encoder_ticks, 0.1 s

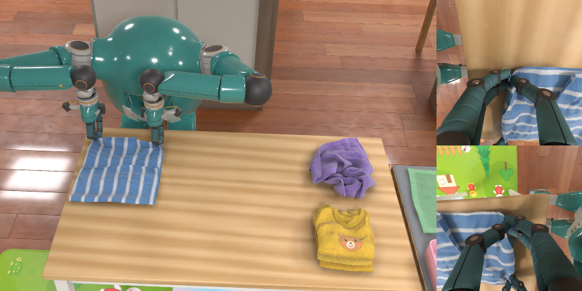R joints 134 75 -68 132 116 -94 -90, 373 -140 814, -5 0 -100, -100 1 5, 0, tips 0 -5 145, 12 -1 145, -12 4 147. L joints 141 59 -76 126 -68 89 100, 376 57 806, -1 0 -100, 100 2 -1, 0, tips 0 9 146, 12 -4 147, -12 -7 147. Torso joints 221. Base. Camera 1665 271 1993, -73 -1 -68, -3 100 2
3568,2897,1276,3553,3365,979,1029,0,0,-5,145,12,-1,145,-12,4,147,3650,2716,1189,3486,1279,3057,3187,0,0,9,146,12,-4,147,-12,-7,147,221,0,0,2048

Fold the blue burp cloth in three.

3577,2896,1285,3530,3379,961,1010,0,0,4,141,12,-5,143,-12,-4,143,3665,2719,1204,3456,1308,3084,3161,0,0,-2,141,12,3,143,-12,3,143,221,0,0,2048
